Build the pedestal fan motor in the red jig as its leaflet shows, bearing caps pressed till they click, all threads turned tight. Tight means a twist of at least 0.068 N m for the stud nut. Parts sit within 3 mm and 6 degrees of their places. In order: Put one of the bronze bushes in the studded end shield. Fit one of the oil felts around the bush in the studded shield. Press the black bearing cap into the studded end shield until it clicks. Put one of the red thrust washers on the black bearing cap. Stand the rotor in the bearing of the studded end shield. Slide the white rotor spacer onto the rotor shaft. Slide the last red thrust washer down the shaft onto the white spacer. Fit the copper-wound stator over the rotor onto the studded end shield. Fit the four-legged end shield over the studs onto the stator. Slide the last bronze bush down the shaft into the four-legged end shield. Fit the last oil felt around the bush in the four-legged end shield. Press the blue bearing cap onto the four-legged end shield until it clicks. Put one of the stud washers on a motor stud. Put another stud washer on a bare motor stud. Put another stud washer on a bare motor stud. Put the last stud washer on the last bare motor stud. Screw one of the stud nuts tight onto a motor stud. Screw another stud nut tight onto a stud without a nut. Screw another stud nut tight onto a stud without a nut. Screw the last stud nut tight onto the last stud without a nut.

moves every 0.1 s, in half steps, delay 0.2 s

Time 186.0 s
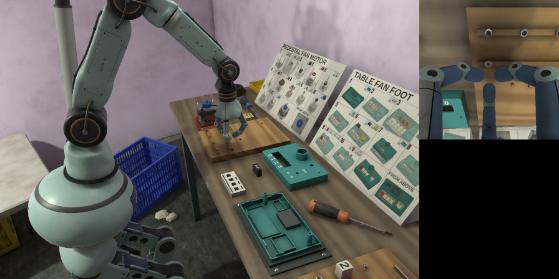C530 R503641494500600501526500597016t500484633i514508633m486508633e442518478

R500534500
R500522500
hold
hold
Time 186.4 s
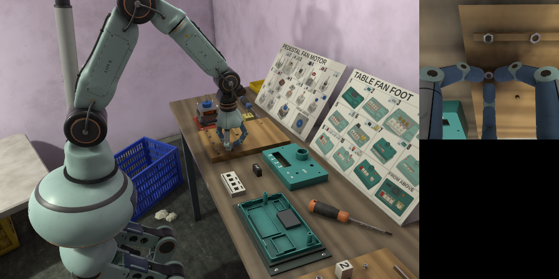C530 R504649494501600500527499596016t500484633i514508633m486508633e447522479

Rt500505500i496497500m505497499
hold
Rt500505500i496497500
Rt500505500i495498500m504497500
Rt500504500i495498500m504497500
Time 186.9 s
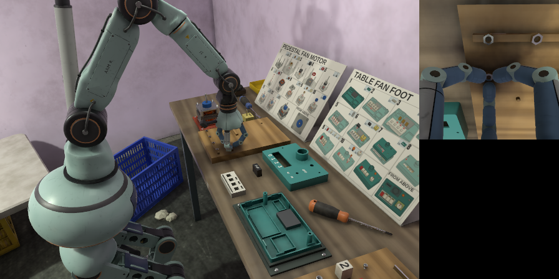C530 R504650494501600500527499596009t500488633i511506633m489506633e448522479

R500502500t500501499i498499498m502499498
Rt500503496i495497495m505497495
hold
hold
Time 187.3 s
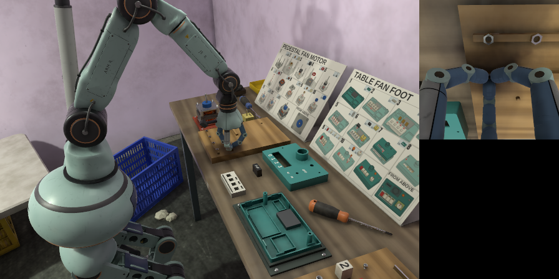C530 R504649494501600501527499596006t500490633i510505633m490506633e448522479

Rt500503498i495498497
hold
hold
R500492500
R500482500
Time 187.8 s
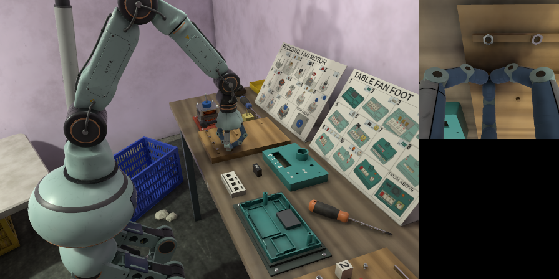C530 R504650494501600501527499596006t500489632i510505633m490505633e448522479

R500470502
R496462508t500502499i497498498m504498498
R488464528
R477468550
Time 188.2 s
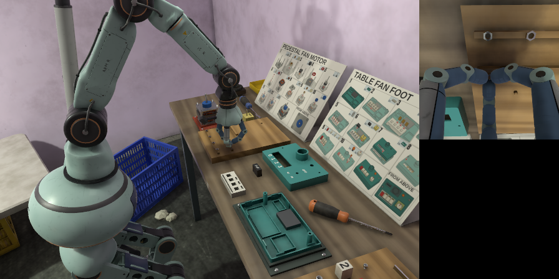C530 R504645495501600501527499596006t500489632i510505633m490505633e445520479

R469470570
R463470583500502500500
R459472589
R459474591i496499498m504498497
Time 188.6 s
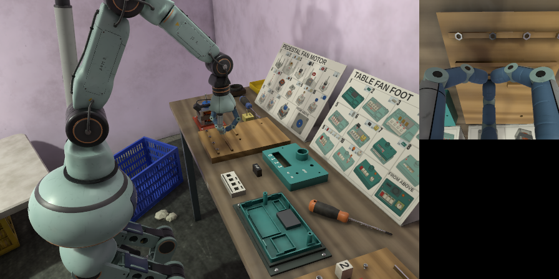C530 R497637509501600500528500596006t500489633i510505633m491505633e438517481

R461478589t500503498i495498497m504498496
R461480589502502502500m505498496
R459480591
R459482591
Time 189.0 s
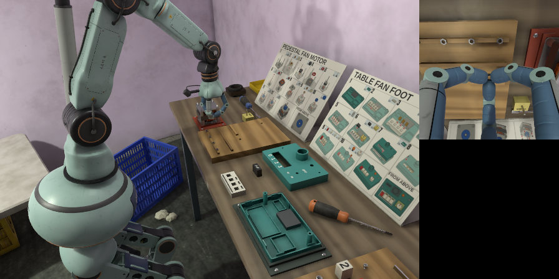C530 R489632527501600500528500596006t500489633i510505633m491505633e434516485

R463486583500502500500
R467488574
R475494556
R486500534
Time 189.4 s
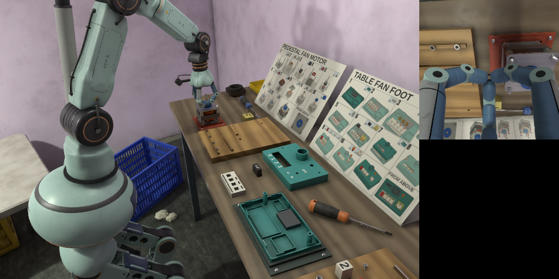C530 R480628546501600500530500595006t500489633i510505633m491506632e433517491

R494502516
hold
R500500500
hold
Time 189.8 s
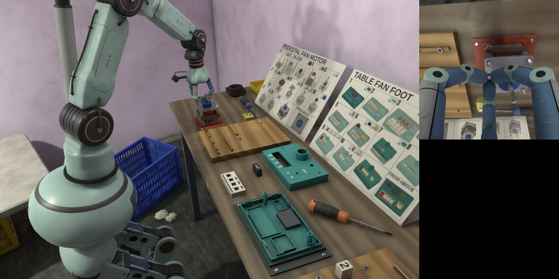C530 R477628553501600500530500595006t500489633i510505633m491506632e433518495

R500502500
R500514498502500500500
R500526498
R500528498
R500526500
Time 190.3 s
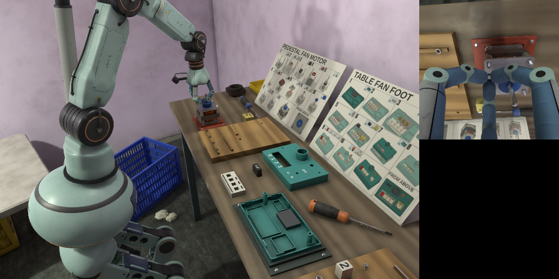C530 R477630553500600501530499595006t500489633i510505633m491506632e433518495

R500516500
hold
hold
hold
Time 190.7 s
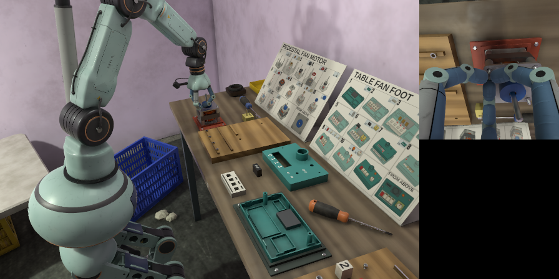C530 R477634553500600501530499595006t500489633i510505633m491506632e435520497

hold
R500502500
R500504500
R500506500
R500508500
R500508500
R500506500
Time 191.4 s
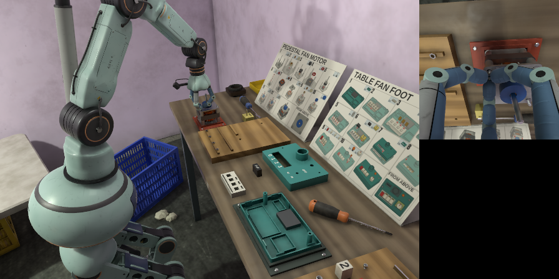C530 R477635553500600501530499595006t500489633i510505633m491506632e435520497

R500504500
R500504500
hold
hold
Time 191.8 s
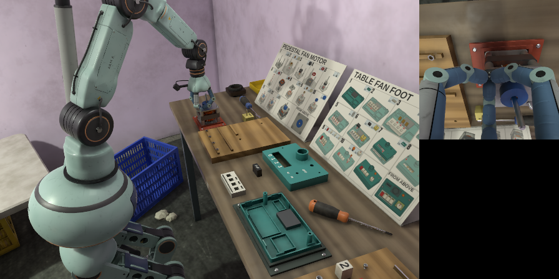C530 R477637553500600501530499595006t500489633i510505633m491506632e436521498

hold
R500498500t500502499i497499498m502498498
Rt500501500i499500500m501500500
R500498500t500498500i502501500m498501500
R500494500t500499500i501500500m499501500
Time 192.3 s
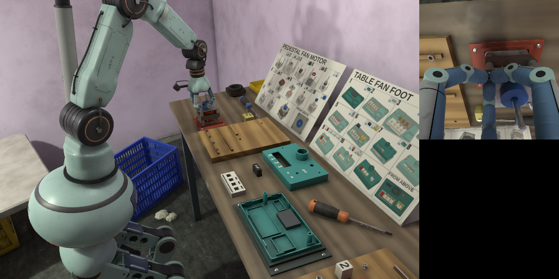C530 R477637553500600501530499595006t500489633i510505633m490505633e436521498

R500484500t500496500i503502500m497502500
R500476494500498500500t500496500i503502500m496502500
R504478474500494500500t500496500
R511486452500490502500
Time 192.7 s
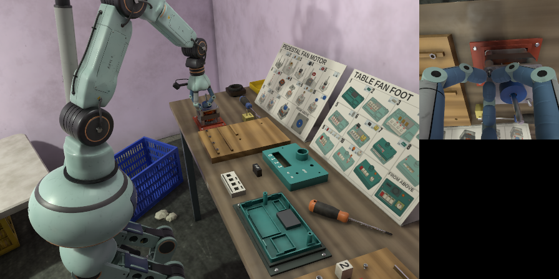C530 R477634552501600501529499596012t500486633i512507633m488507633e434519496

R517492428500488502500i501501500
R521498412500484500500
R521504402498482500500
R521508400498484500500
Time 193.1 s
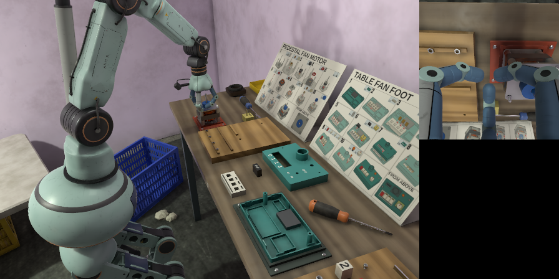C530 R481632537500600502520498598016t500484633i514508633m486508633e432516488

R521510402500484500500
R521510402500482500500
R521512402498482500500
R521514406498484498500
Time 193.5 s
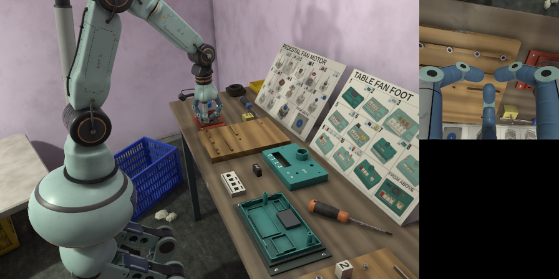C530 R486634515500600502507498600017t500484633i514508633m486508633e431513480

R519514410498484498500
R517514422498486500500
R513514446498490500500
R509512464498494500500
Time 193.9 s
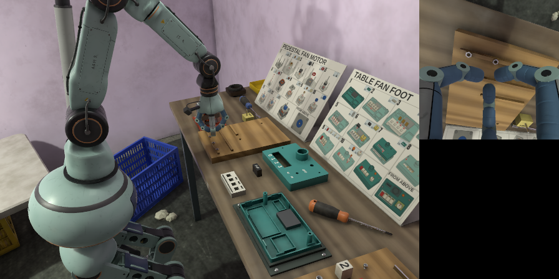C530 R489636498500600502496498600017t500484633i514508633m486508633e431513476

R502506484
R500502496
hold
hold
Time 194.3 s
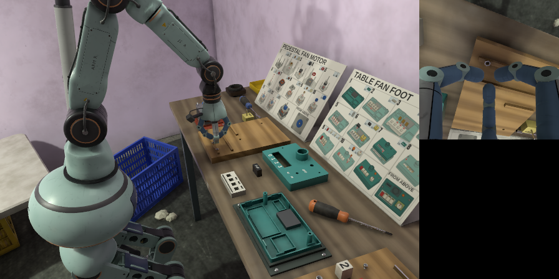C530 R491638491500600501492499600017t500484633i514508633m486508633e432513475

R502508500500494500500
R502516500500488498500
R502522500498482498500
R502526500498478500500
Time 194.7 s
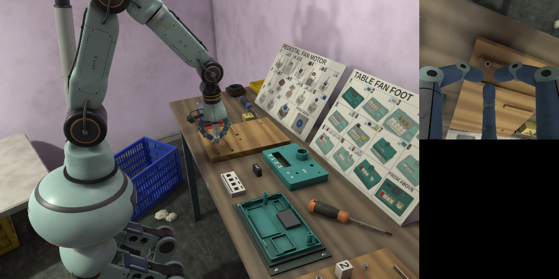C530 R491639491500600501489499599017t500484633i514508633m486508633e433513475

R502532500500480500500
R502536498500488500500
R500530498
R500518500
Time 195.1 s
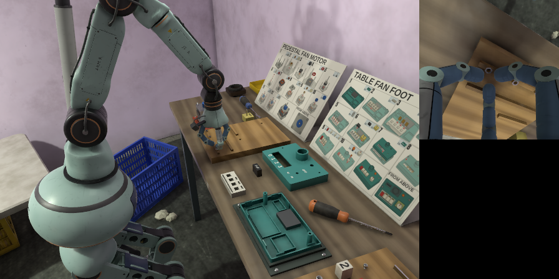C530 R491646491500600500475500597017t500484633i514508633m486508633e437516476

R500508500
hold
hold
Rt500505500i495498500m504498500
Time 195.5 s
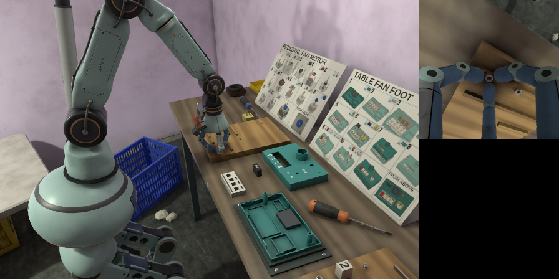C530 R491649491500600500474500597017t500484633i514508633m486508633e441517477

hold
Rt500505500i495497500m504498500
Rt500505500i495497500m504497500
Rt500505500i495497500m504497500
Rt500500499i499499499m501499499
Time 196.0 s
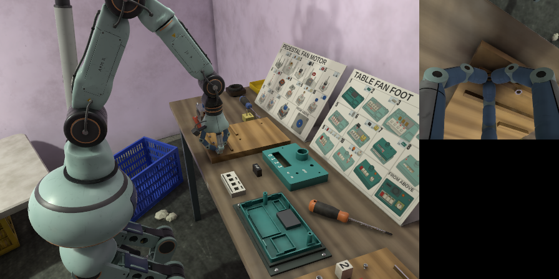C530 R491649491500600500474500597007t500489633i510506633m490506633e441517477

Rt500502497i496498496m504498496
Rt500503497i495497495m505497496
Rt500503498m504498497
hold
Rm505497497
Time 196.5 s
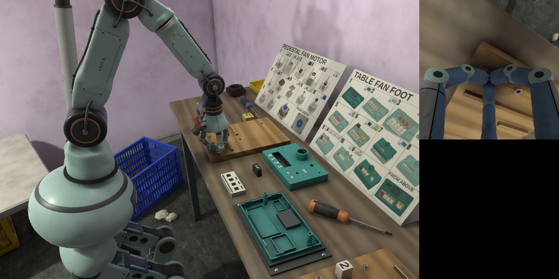C530 R491649491500600500474500597005t500490632i508505633m491505632e440517477

Ri495497496
hold
R500500500
R500494500
R500484500
R500470502
R500460508500502500500
R494464528500506500500
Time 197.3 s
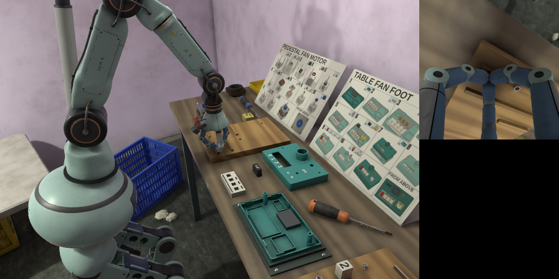C530 R491646491500600500474500597004t500490632i508505633m491505632e438516477

R487468554500510500500
R483470574500514500500
R481470588500516500500
R477474594500516500500
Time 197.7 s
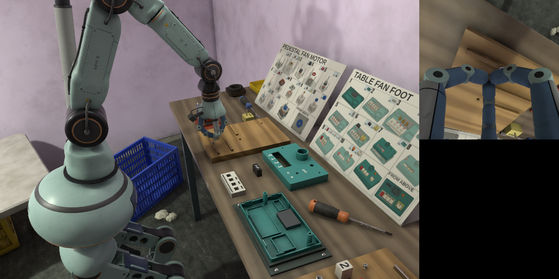C530 R489638502501600500481500598004t500490632i508505632m491505632e432514478

R477476596500516500500
R477476598502516500500
R477478598502518502500
R479480598502518502500
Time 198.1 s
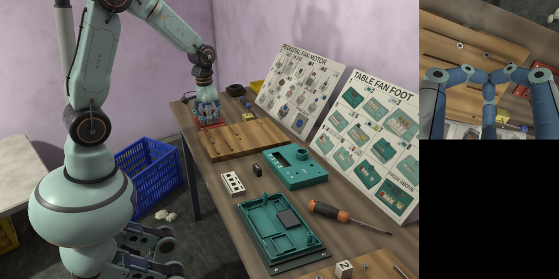C530 R485633520501600499492501600004t500490632i508505632m491505632e431513481

R479482598502516500500
R479486588502514500500
R481488578502514500500
R487496558502510500500
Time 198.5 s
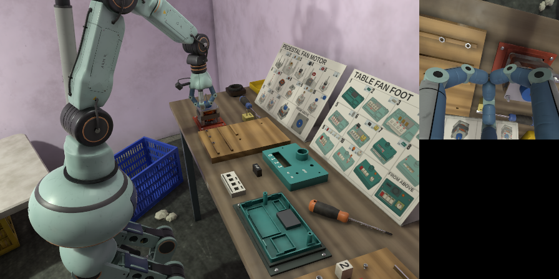C530 R479628544501600500506500600004t500490632i508505632m491505632e431516490

R491502536502506500500
R496502518
hold
hold
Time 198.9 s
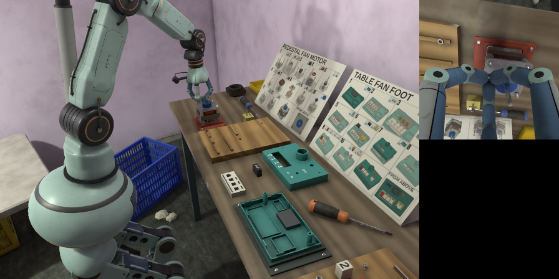C530 R477628553501600500512500599004t500490632i508505632m491505632e432518494

hold
R500512498500500502500
R502526498
R502530500
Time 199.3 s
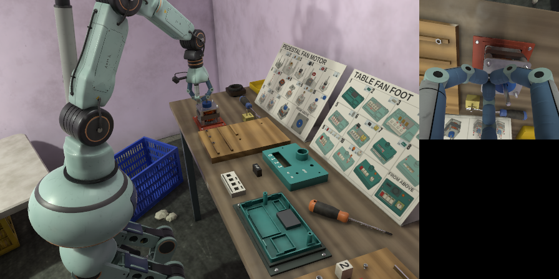C530 R477629553501600500512500599004t500490632i508505632m491505632e433518495

R500526500
R498514498
hold
R500500500
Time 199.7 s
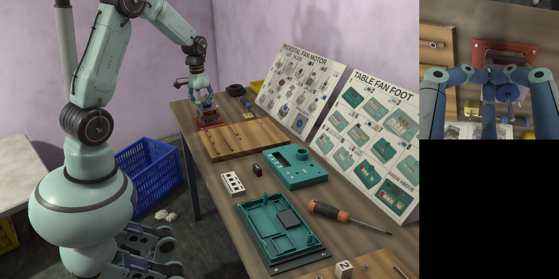C530 R477634553500600500512500599004t500490632i508505632m491505632e434520497

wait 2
R500502500i496497497m505498496
R500504500
R500506500
R500506500
R500506500
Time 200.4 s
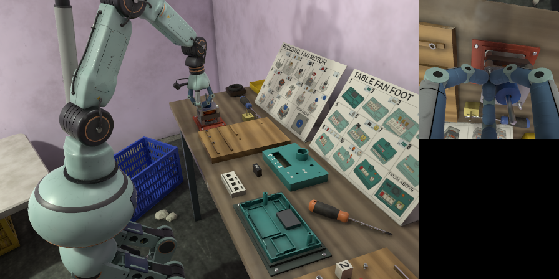C530 R477634552500600500512500599004t500490632i509505633m491505632e435520497

R500506500
R500506500
R500504500
R500502500
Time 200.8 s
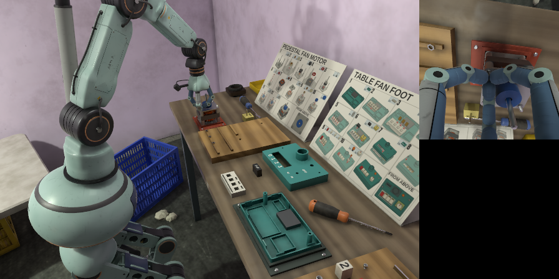C530 R477636552500600500512500599004t500490632i509505633m491505632e435520498

R500502500
hold
hold
R500502500500504500500t500505497i493495495m508495494
R502500500500514500500t500507496i491494493m510494492
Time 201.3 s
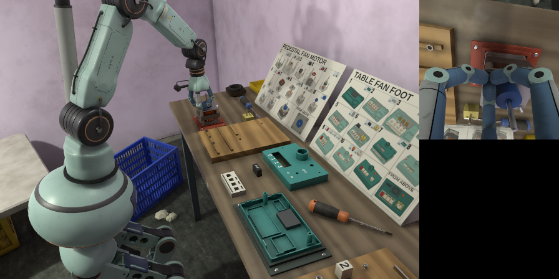C530 R477636553500600500512500599004t500490632i509505633m491505632e435521498

R502500500500548500500t500507495i490494492
R502500500500584500500
R500500500500600500500
R500500500500594500500t500505496i492495494m508495493
